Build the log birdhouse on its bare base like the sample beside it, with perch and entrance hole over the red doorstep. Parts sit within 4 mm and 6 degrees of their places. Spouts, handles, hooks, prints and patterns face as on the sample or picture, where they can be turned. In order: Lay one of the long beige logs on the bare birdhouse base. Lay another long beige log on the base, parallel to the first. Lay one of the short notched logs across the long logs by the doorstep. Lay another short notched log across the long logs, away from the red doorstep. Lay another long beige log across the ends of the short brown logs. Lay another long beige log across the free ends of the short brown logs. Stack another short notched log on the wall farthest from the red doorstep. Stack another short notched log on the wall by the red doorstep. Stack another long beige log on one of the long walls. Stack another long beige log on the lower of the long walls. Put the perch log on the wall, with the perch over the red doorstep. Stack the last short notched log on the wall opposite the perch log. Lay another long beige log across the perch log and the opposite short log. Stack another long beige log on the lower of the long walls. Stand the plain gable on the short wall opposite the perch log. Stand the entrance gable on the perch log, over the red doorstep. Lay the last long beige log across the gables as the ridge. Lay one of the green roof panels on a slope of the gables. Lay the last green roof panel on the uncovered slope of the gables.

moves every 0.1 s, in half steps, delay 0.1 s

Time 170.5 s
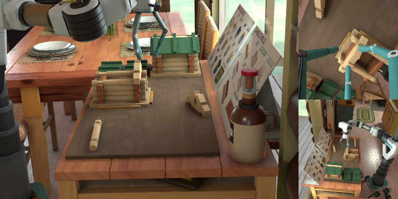C521 R501612653498600500400498495054t500467699i529517700m471517700e459566581

R606526436499480497500
R603540437499480497500
R599552439499480497500e504504505
R595558441500480496500e508508510
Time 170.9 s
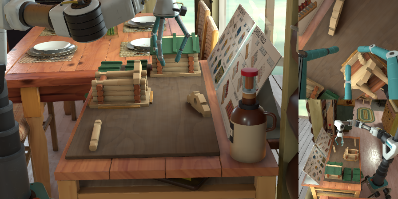C521 R519617643498600500402498483053t500467699i528517700m472516699e460567582

R588562446500482496500
R579562453500484496500
R560552464499488497500
R539538475499492497500
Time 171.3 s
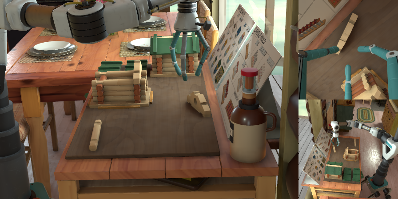C521 R534628634499600501404499473053t500467699i528517700m472516699e462569584

R520522487
hold
hold
hold
